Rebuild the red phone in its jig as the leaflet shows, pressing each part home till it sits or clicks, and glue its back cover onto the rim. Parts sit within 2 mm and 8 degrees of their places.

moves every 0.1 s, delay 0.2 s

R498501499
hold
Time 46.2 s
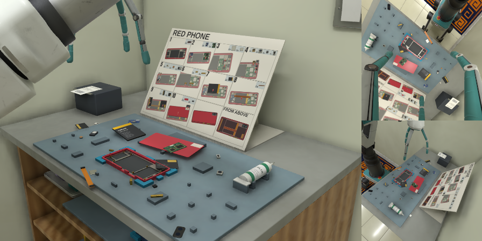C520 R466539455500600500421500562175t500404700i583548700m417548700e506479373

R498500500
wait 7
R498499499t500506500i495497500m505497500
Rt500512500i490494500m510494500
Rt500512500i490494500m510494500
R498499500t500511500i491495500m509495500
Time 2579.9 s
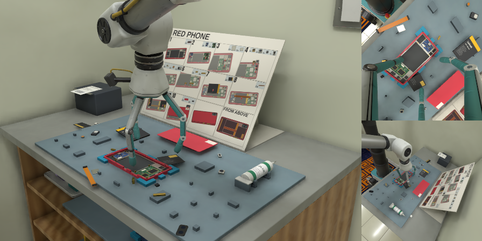C520 R484592448495599514548490587115t500436700i555531700m444532700e516481359

hold
hold
hold
hold
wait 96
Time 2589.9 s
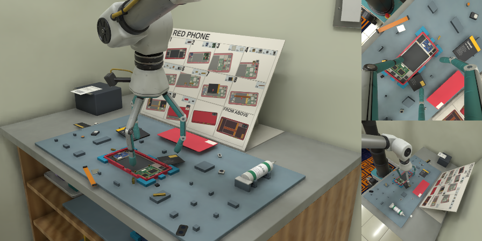C520 R484592448495599514548490587115t500436700i555531700m444532700e516481359

hold
hold
hold
hold
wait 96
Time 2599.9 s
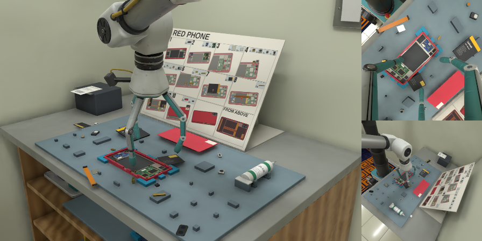C520 R484592448495599514548490587115t500436700i555531700m444532700e516481359

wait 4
R498503499
R498506499500501499500
R498507499
hold
R498503499
hold
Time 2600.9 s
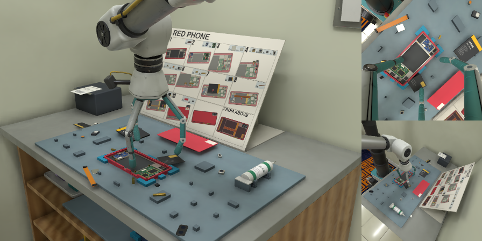C520 R484594448496599514549489587115t500436700i555531700m444532700e515482359

hold
hold
R499505499501500499500e500500504
R498509499501499499500
R497510500501496499500
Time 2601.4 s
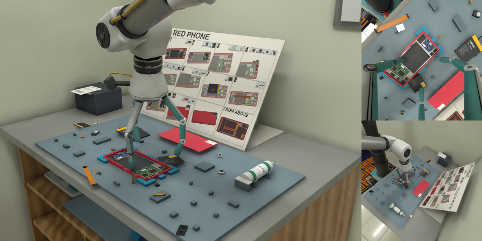C520 R484594448496599514549489587115t500436700i555531700m444532700e515483359

R496507502500494500500
R496507501
R497507501500497500500
hold
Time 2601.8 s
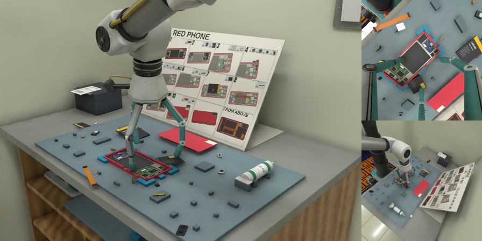C520 R484596448496599515546489588115t500436699i555531700m444532700e515482360

R498506499
hold
Rt500501501m502501501
hold
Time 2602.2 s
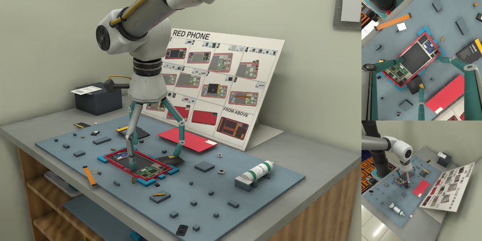C520 R483596448496599514544490589116t500435699i555531700m443531699e515482362

Rt500502501
Rm502502501
hold
Rt500502500
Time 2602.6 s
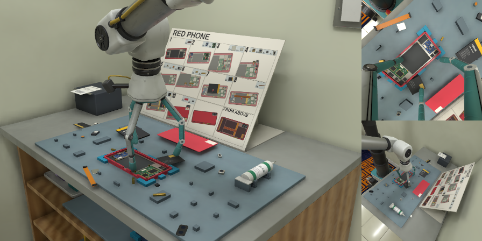C520 R483595448497599514544489589116t500435700i555531700m444531699e515482362

hold
Rt500502500
Rm502502501
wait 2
Rm503502502
R499506499
R500501498501502501500t500502501
R501497498501505501500
R501496498t500502500
R500496498501503501500
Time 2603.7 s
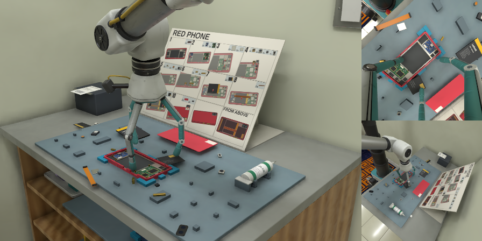C520 R483595448497599514545489589115t500436700i555531700m445532700e515482361

Rt500499499m498499499
Rt500498500m498498499
hold
R498501500
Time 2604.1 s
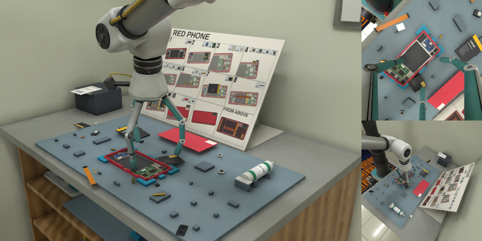C520 R484594448497599515549489587113t500438700i555531700m447534701e516482359

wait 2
R498505500
R498509500501499499500
R497510500500496500500
R496508501500494500500
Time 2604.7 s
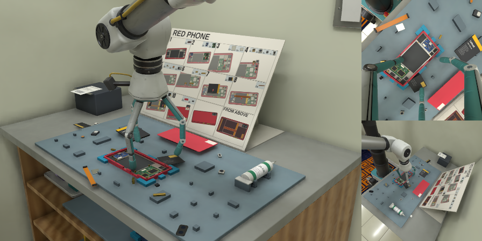C520 R484594448497599515549489587115t500436700i555531700m445532700e516482359

hold
hold
hold
hold
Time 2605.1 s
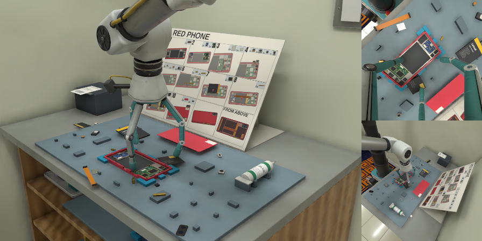C520 R483596448495599514544490589115t500436699i555531700m445532700e515483361

R498507499501499500500
Rm500501500
hold
hold
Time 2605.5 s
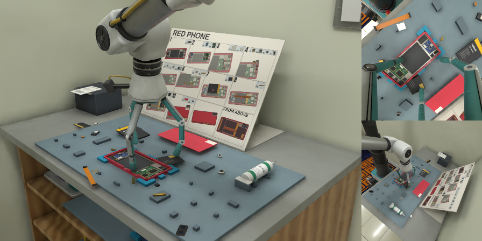C520 R483596449496599514544489589115t500436699i555531700m444531699e515483361

Rm501501501
Rm501502501
hold
hold
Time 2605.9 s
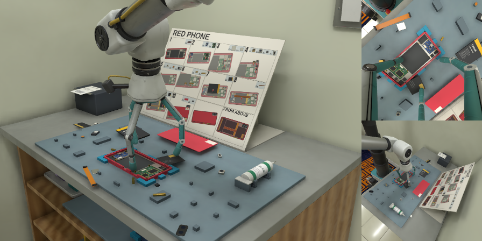C520 R483595449497599514544489589115t500435699i555531700m444531699e515483361

Rm501502502
Rt500501501
Rm502502502
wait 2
R499507498501500502500m502503501
R500502498501503502500
R501497497501505502500
R501496497501505501500t500501500
hold
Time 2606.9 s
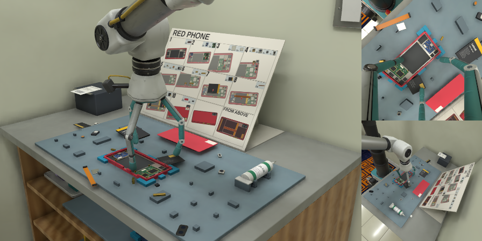C520 R484595448497599514545489588114t500436700i555531700m446533700e515483361

Rt500500499m499499500
Rm499498499
Rt500499500m499498499
hold
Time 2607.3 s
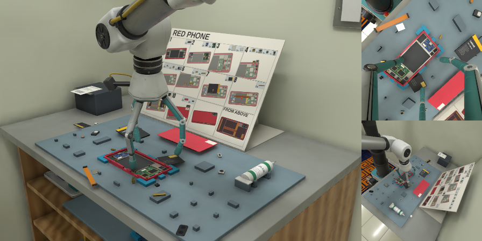C520 R484594448497599515549489587114t500437699i555531700m446533700e516483359

R498503500
R498507500
R497510500500498499500
R496509501500495500500
R496507501500494500500
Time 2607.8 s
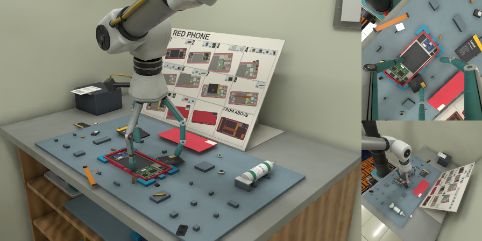C520 R484595448497599515549489587115t500436700i555531700m445532699e515483359

hold
hold
hold
hold
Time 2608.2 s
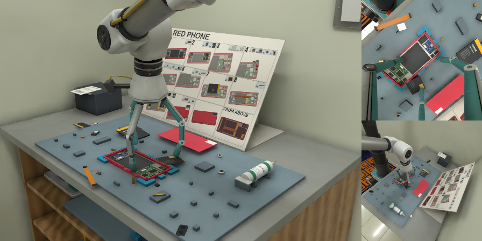C520 R483596448495599513544490589115t500436699i555531700m445532699e515483361

hold
hold
Rm500501501
hold
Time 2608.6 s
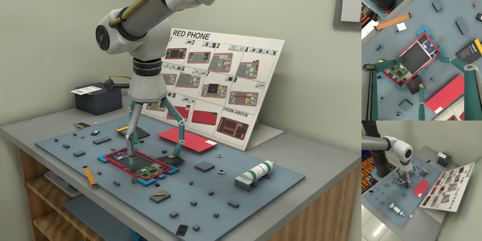C520 R483596449496599514544489589115t500435699i555531700m445532699e515483361

hold
Rt500502500m499501501
hold
Rm499501502
Rt500502501
hold
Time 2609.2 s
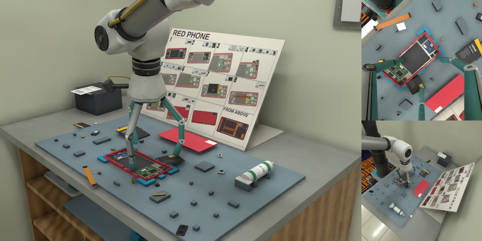C520 R483595449497599514544489589115t500435699i555531700m445532699e515483361

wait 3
R500505498501501502500e500499500
R501499497501504502500e501496497
R501496497501505501500t500502500m498501500
R501496498501504501500t500502500
Rt500500499
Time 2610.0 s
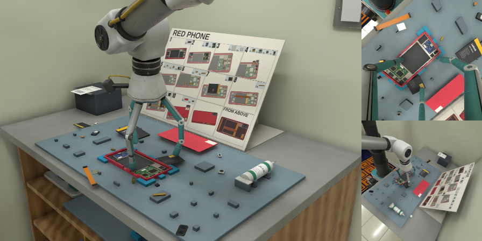C520 R483595448497599514545489589114t500436700i555531700m446533700e515482361

Rt500499500m500499500
R498500500t500498500
Rm501499499
R498501499
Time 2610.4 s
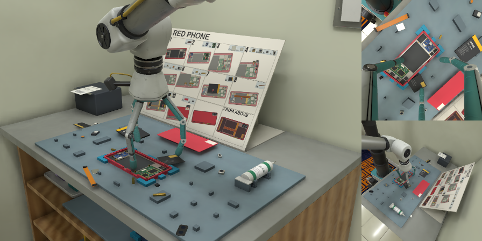C520 R484594448496599515548489587115t500437699i555531700m443533700e516482359

R498505499
R498509499500500499500
R497510500500497499500
R496508501500495500500
R496507501500495500500
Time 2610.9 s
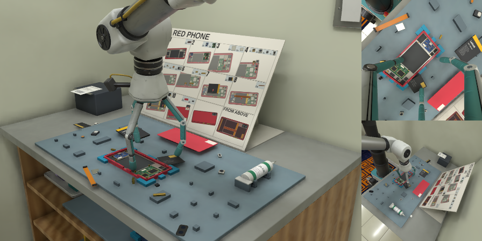C520 R484595448496599515548489587115t500436700i555531700m444532699e515482360

hold
hold
hold
R498506499m501501501
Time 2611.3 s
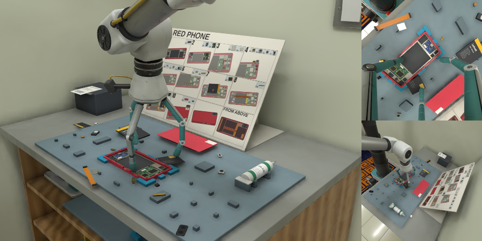C520 R483596448495599513544490589115t500436699i555531700m444532699e515482361

hold
Rt500501501
hold
hold
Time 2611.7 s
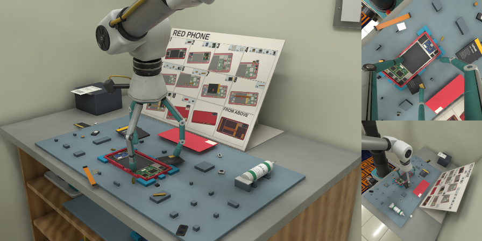C520 R483596448496599514544489589116t500435699i555531700m444531699e515483362

Rm501501502
hold
Rm501502502
Rt500502500
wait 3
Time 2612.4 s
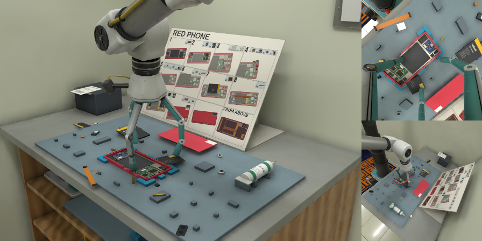C520 R483595448497599514544489589115t500435699i555531700m444532700e515483361

Rt500502501
R499506499
R500502498501502502500
R501497498501505502500m501502500
R501496498
R500496498501503501500
Rt500499500m499499500
hold
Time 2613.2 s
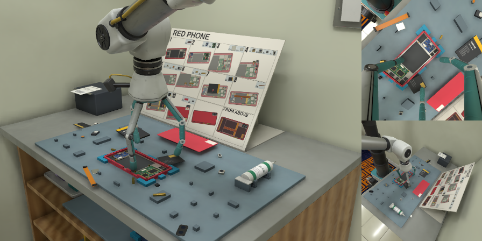C520 R484595448497599514548489587114t500437700i555531700m446534700e515482360

Rt500499499
R498501500
R498503500
R498508500500500499500
R497510500500498499500
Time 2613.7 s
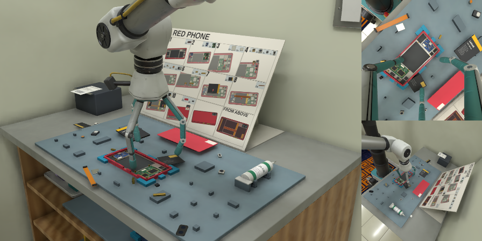C520 R484594448496599515548489587115t500436699i555531700m445533700e516482359

R496509500500495500500
R495507501500494500500
hold
Rt500499501m500499499
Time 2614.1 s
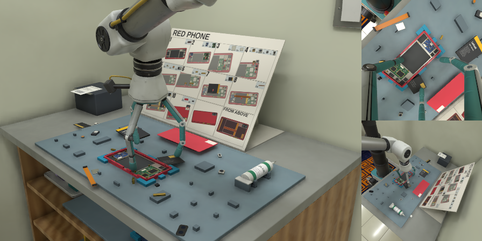C520 R484596448496599514546489588115t500437699i555531700m444533700e515483360

R498506499
hold
Rm502500501
hold
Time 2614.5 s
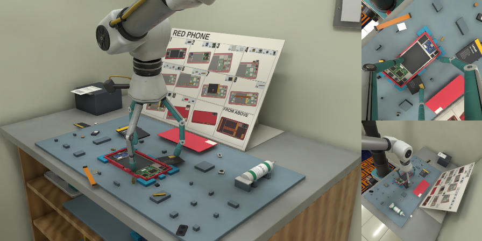C520 R483596448496599513543490590116t500436699i555531700m443532699e515483361

hold
Rm503500501
Rt500500501
Rm503501501
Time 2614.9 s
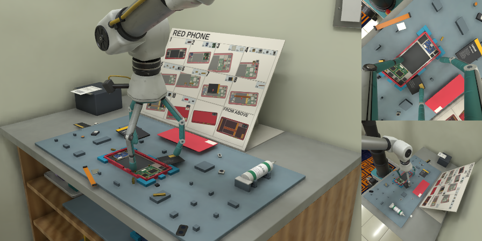C520 R483595449497599514544489589116t500436699i555531700m443532699e515483361

hold
hold
Rm503500502
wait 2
Rm504501501
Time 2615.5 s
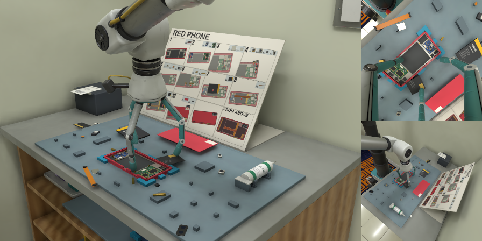C520 R483595449497599514544489589116t500436700i555531700m444532699e515483361

hold
R499505498501501502500t500500499
R500499497501504502500
R501496497501505501500
R500496498501504501500
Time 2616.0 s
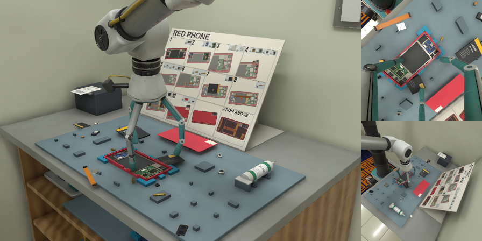C520 R483595448497599514545489589115t500436699i555531700m445533700e515483361

hold
Rm498499500
Rm497499499
hold
